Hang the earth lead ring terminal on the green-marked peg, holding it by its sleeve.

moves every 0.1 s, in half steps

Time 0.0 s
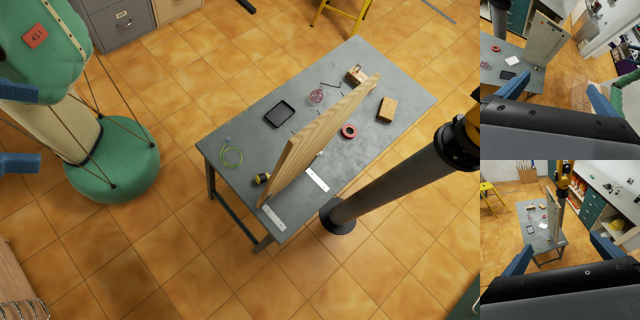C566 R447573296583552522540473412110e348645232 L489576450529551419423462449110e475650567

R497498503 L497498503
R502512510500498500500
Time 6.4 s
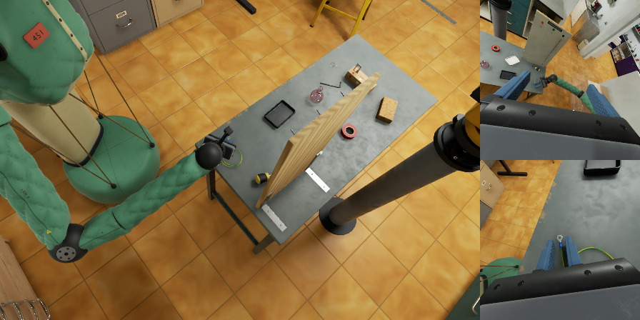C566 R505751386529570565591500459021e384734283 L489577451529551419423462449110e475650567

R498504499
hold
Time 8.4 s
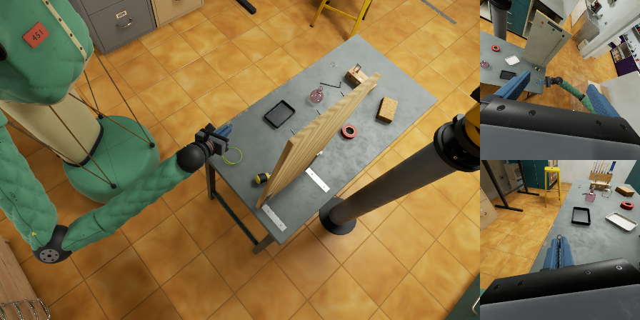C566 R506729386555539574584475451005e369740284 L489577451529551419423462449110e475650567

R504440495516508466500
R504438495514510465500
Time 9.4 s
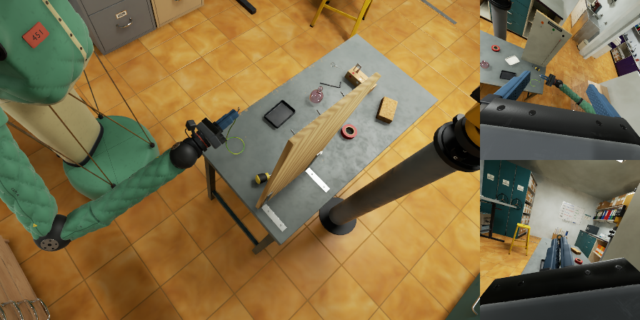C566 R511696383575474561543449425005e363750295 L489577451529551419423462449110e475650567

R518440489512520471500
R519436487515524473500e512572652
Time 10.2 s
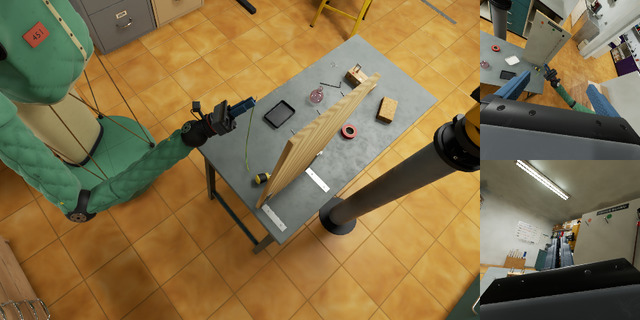C566 R522669375580443519492458409005e376759320 L489577450529552419423462449110e475650566

R534440476511536491500
R536440473509536492500
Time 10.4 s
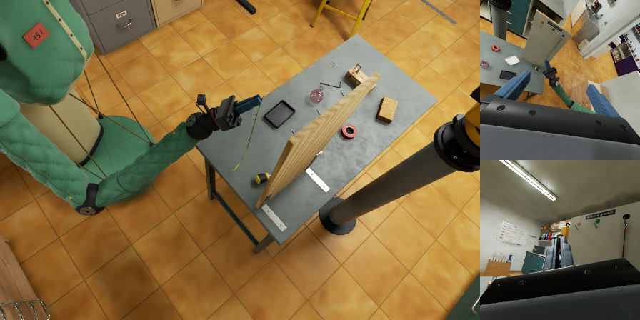C566 R526662373580440506478462410005e383759326 L489577451529551419423462449110e475650567

R533448470510534498500
R532452469510536503500
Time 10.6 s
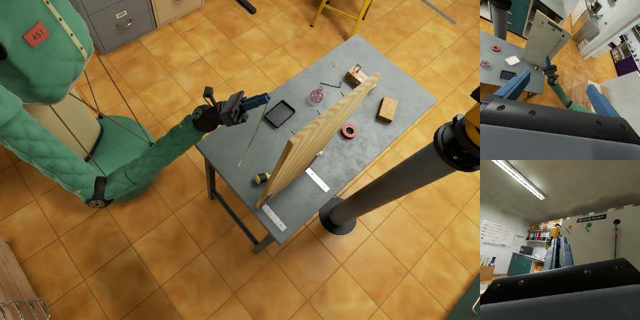C566 R531657370579439494466466412005e389758332 L489577451529551419423462449110e475650566

R532456469511534509500
R530458471512532513500
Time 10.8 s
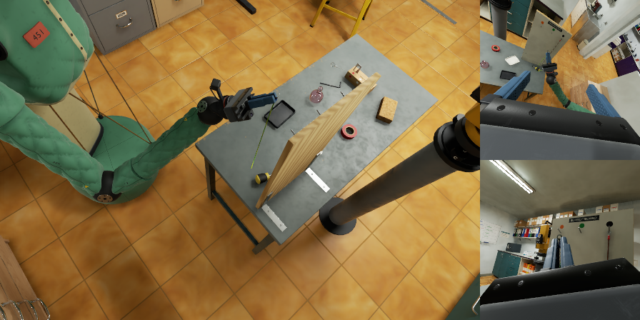C566 R534653367579442481456468416005e396757337 L489577451529551419423462449110e476650566

R530460471513532516500
R530464471510530516500
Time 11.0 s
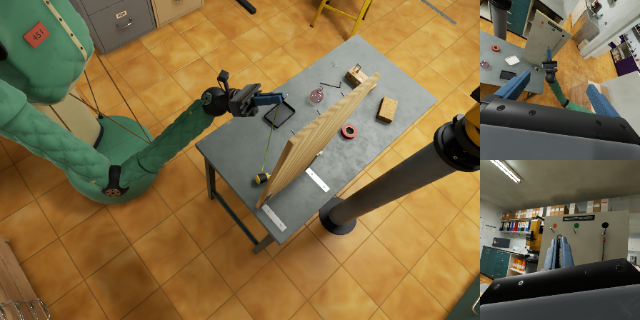C566 R538649364579447469448469420005e402754342 L489577451529551419423462449110e476650566

R526468472508528515500
R522472474508524512500
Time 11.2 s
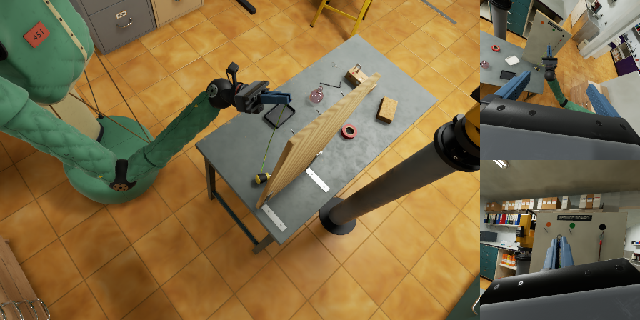C566 R541646361579452462443468424005e409752347 L489577451529551419423462449110e476649566

R517478477508518509500
R511480483506514508500
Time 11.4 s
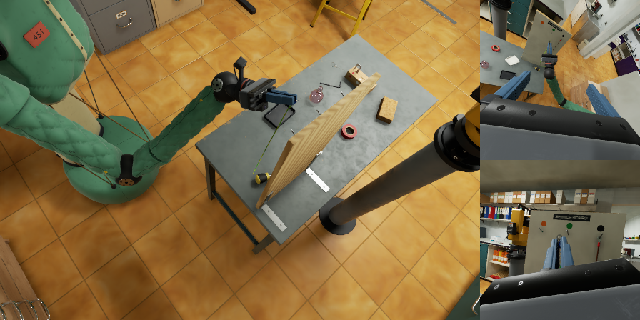C566 R544643358577457452438468429005e413749351 L489577451529551419423462449110e476649566

R503490490
R500494494502502501500
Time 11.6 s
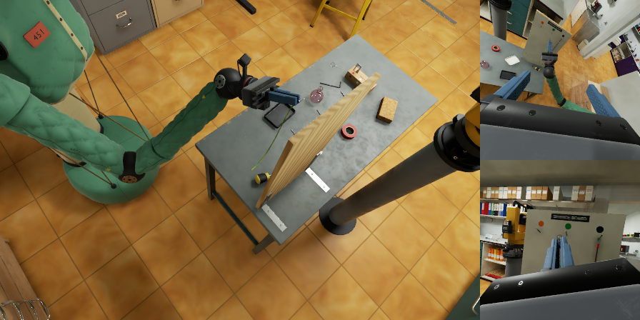C566 R545642358576459450436467430005e415748352 L489577451529551419423462449110e476649566

hold
hold
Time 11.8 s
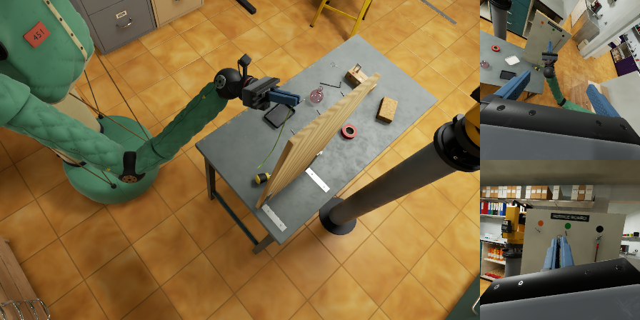C566 R545642357576460449436467430005e415748352 L489577451529551419423462449110e476649566

hold
hold
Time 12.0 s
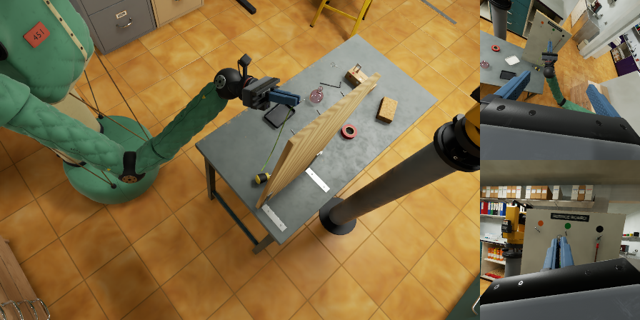C566 R545642357576460449436467430005e415748352 L489577451529551419423462449110e476649566

hold
hold
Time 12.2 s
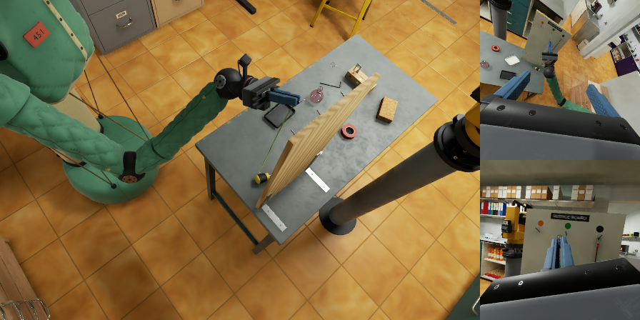C566 R545642357576460449436467430005e415748352 L489577451529551419423462449110e476649566

hold
hold
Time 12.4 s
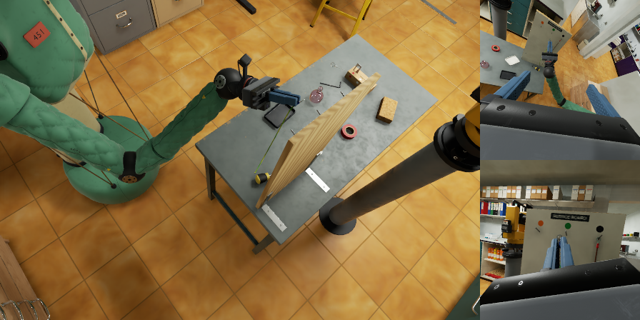C566 R545642357576460449436467430005e415748352 L489577451529551419423462449110e476649566

R497494497
R502488491
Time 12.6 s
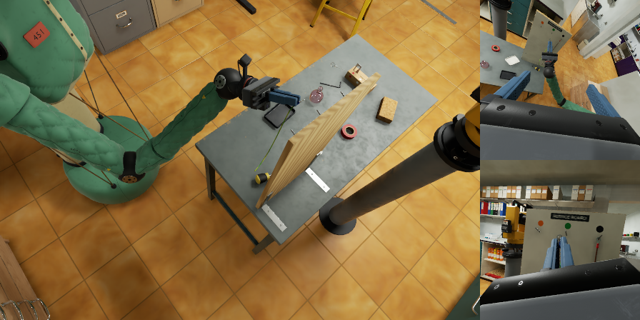C566 R545642357576460449436467430005e415748352 L489577451529551419423462449110e476649566

R506482484
R511478478
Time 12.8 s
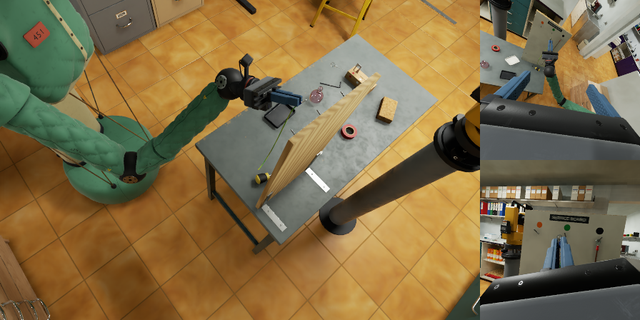C566 R546641356576460449436467430005e417747351 L489577451529551419423462449110e476649566

R512480476
R512482476
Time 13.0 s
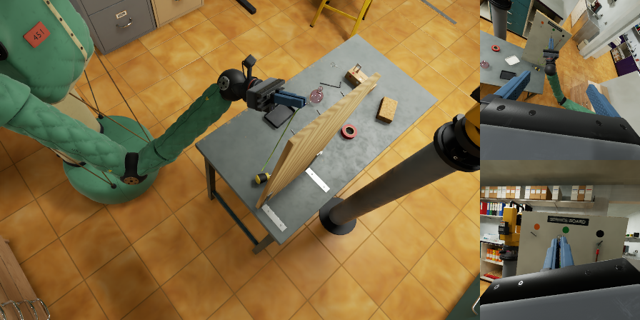C566 R548638353576460449436467430005e418745350 L489577451529551419423462449110e476649566

R511490478
R508494481e510492503
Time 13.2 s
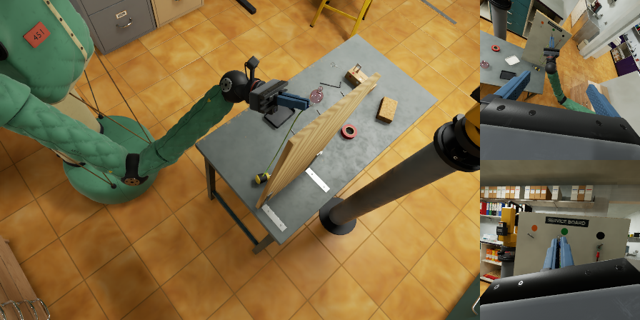C566 R549638351576460449436467430005e419744348 L489577451529551419423462449110e476649566

R507498485e508496506
Re506496502
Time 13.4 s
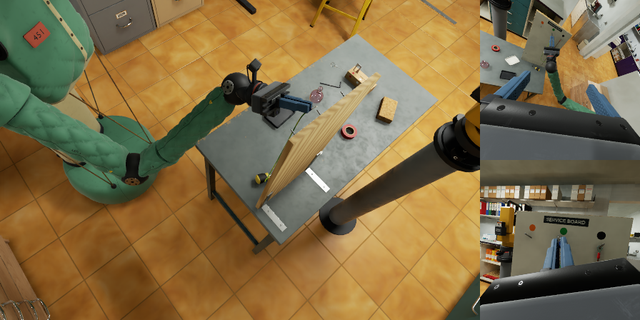C566 R551638349576460449436467430005e420744349 L489577451529551419423462449110e476649566

hold
hold
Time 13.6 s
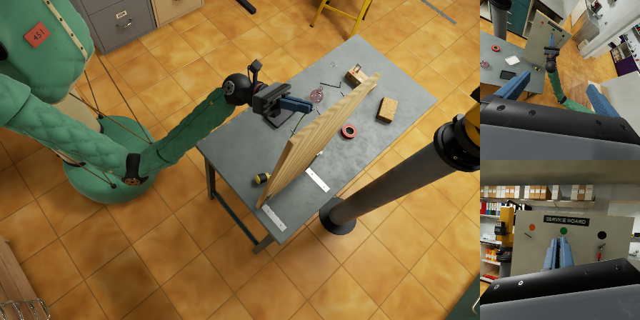C566 R551638349576460449436467430005e420744349 L489577451529551419423462449110e476649566

hold
hold
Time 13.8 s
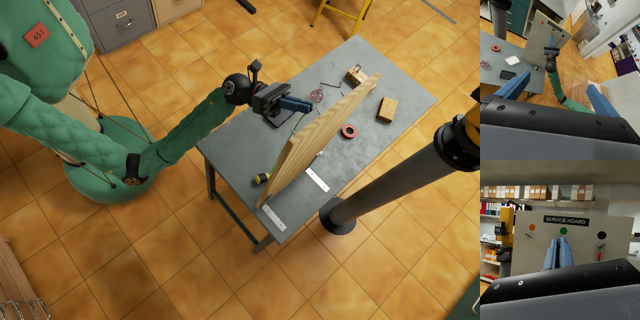C566 R551638349576460449436467430005e420744349 L489577451529551419423462449110e476649566

hold
hold
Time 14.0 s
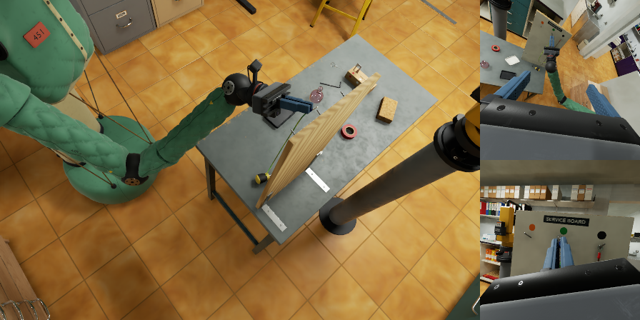C566 R551638349576460449436467430005e420744349 L489577451529551419423462449110e476649566

hold
hold
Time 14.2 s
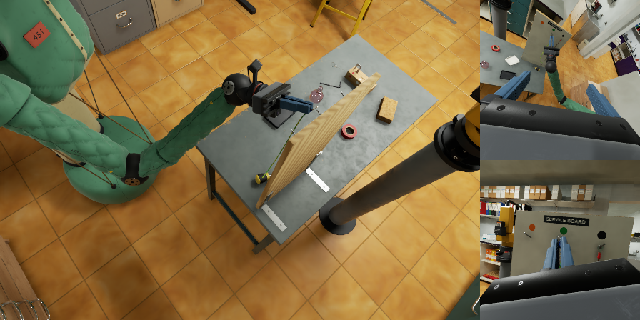C566 R551638349576460449436467430005e420744349 L489577451529551419423462449110e476649566

hold
hold
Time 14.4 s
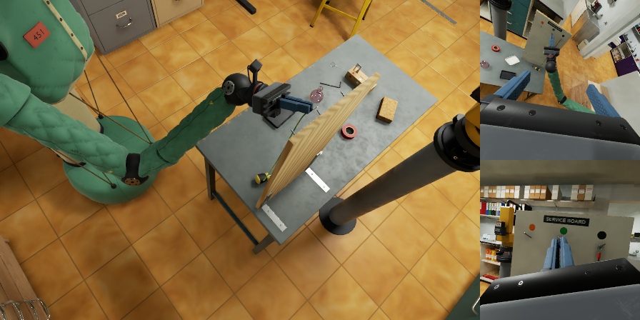C566 R551638349576460449436467430005e420744349 L489577451529551419423462449110e476649566

hold
hold
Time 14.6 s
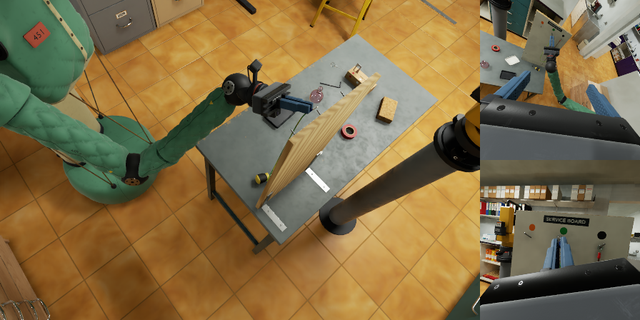C566 R551638349576460449436467430005e420744349 L489577451529551419423462449110e476649566

hold
hold
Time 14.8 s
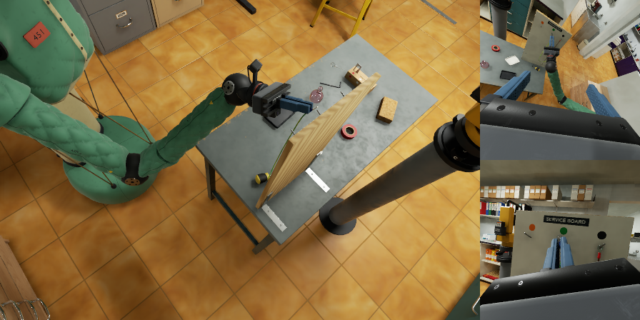C566 R551638349576460449436467430005e420744349 L489577451529551419423462449110e476649566

hold
hold
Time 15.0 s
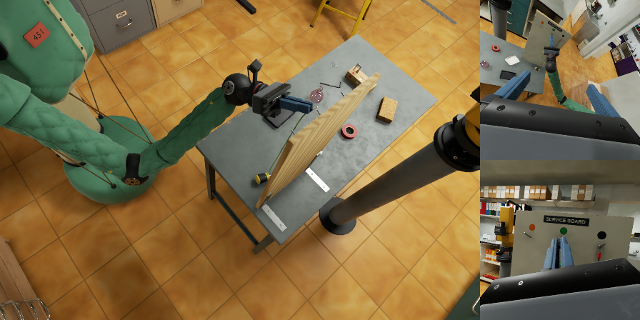C566 R551638349576460449436467430005e420744349 L489577451529551419423462449110e476649566

hold
hold
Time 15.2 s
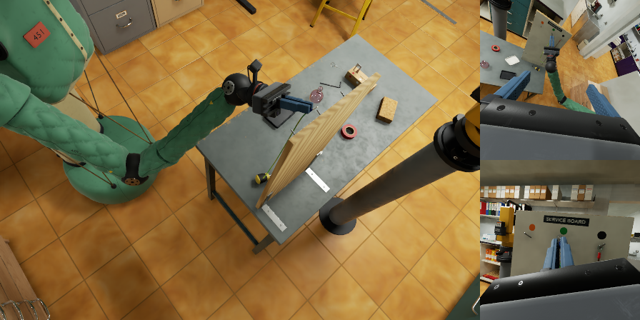C566 R551638349576460449436467430005e420744349 L489577451529551419423462449110e476649566

hold
hold
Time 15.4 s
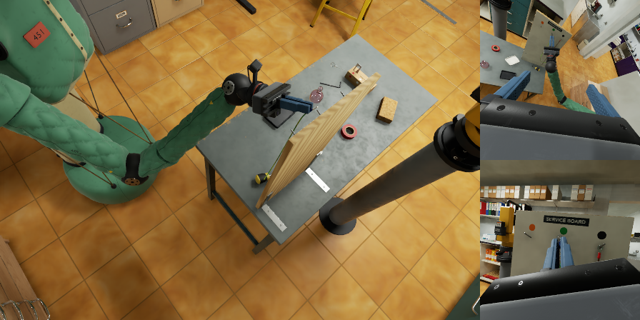C566 R551638349576460449436467430005e420744349 L489577451529551419423462449110e476649566

hold
hold
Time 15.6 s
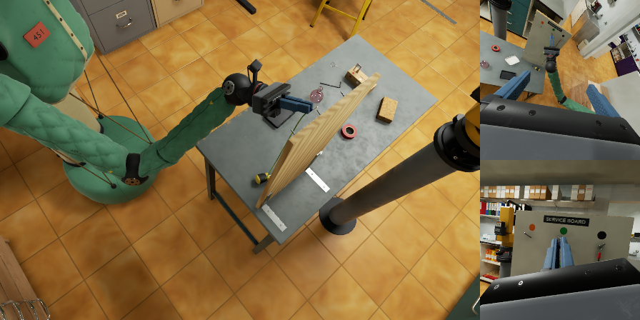C566 R551638349576460449436467430005e420744349 L489577451529551419423462449110e476649566

hold
hold
R498498496501502498500
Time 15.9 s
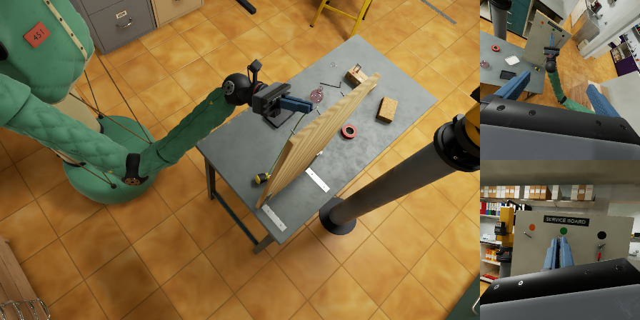C566 R551638349576460449436467430005e420744349 L489577451529551419423462449110e476649566

R500500494
R501500493
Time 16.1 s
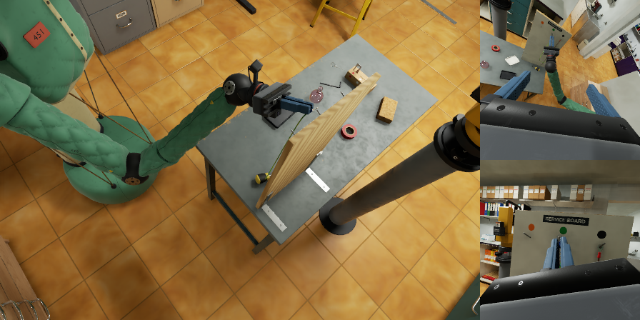C566 R551638349576459449436468431005e420744349 L489577451529551419423462449110e476649566

R501498493
R501498493
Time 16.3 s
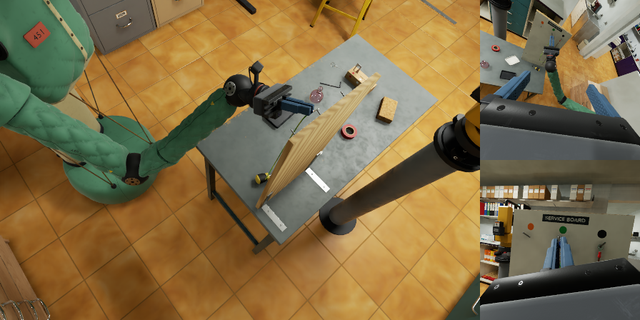C566 R552638348576459449436468431005e420744349 L489577451529551419423462449110e476649566

R501500493
R502500491
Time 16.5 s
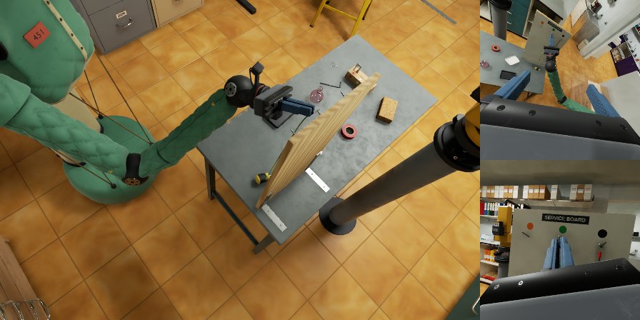C566 R552638348576459449436468431005e420744349 L489577451529551419423462449110e476649566

R505502488
R506502487
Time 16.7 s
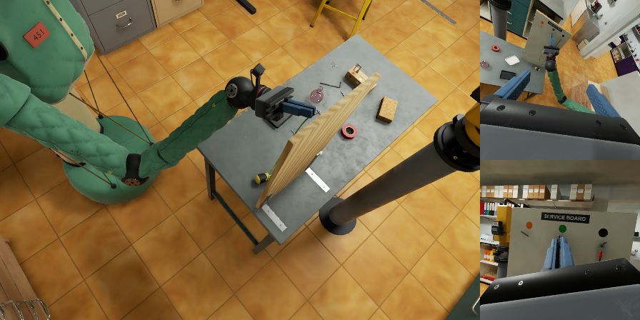C566 R553639347576459449436468431005e420744348 L489577451529551419423462449110e476649566

R505502488
R505500488
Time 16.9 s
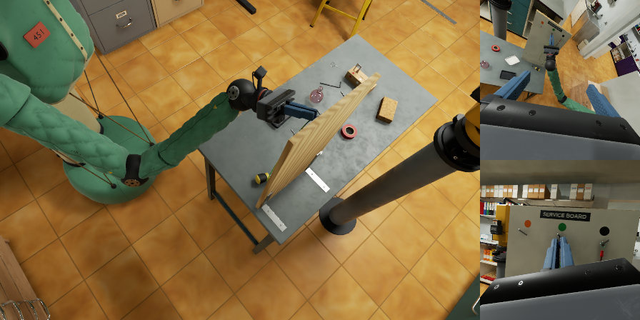C566 R554640346576460449436468431005e420744347 L489577451529551419423462449110e476649566

R505500488
hold
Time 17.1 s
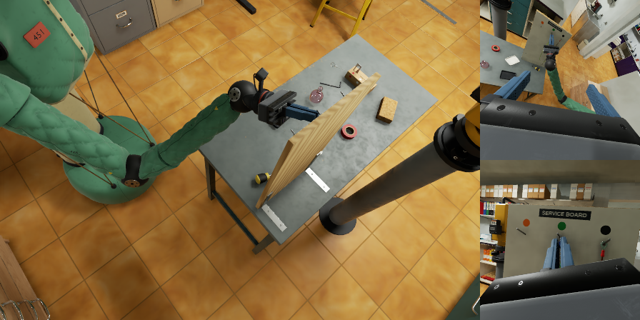C566 R555640345576459449436468431005e420743347 L489577451529551419423462449110e476649566

R498498496
hold
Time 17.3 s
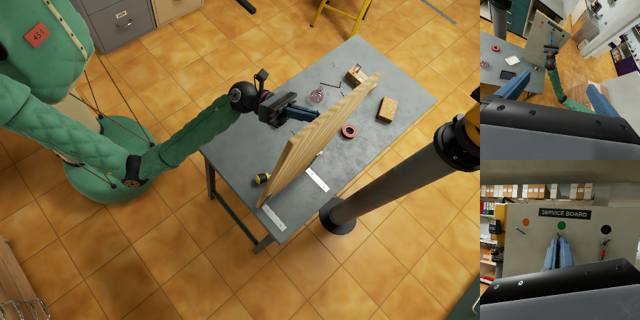C566 R555640344576459449436468431005e420743347 L489577451529551419423462449110e476649566

hold
hold
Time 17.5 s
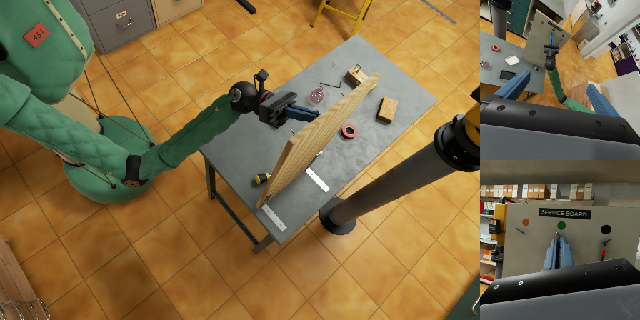C566 R555640344576459449436468431005e420743347 L489577451529551419423462449110e476649566

hold
hold
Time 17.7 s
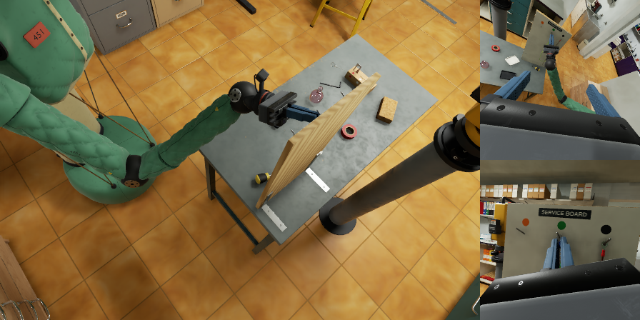C566 R555640344576459449436468431005e420743347 L489577451529551419423462449110e476649566

hold
hold
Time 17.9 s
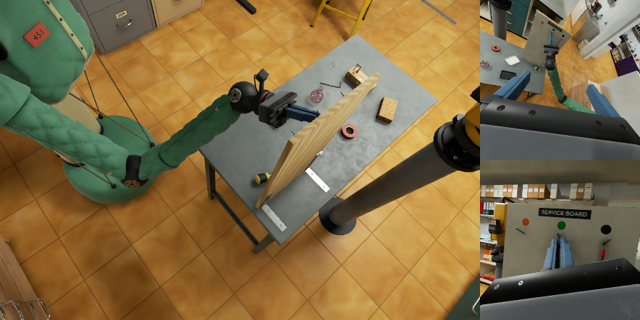C566 R555640344576459449436468431005e420743347 L489577451529551419423462449110e476649566

hold
hold
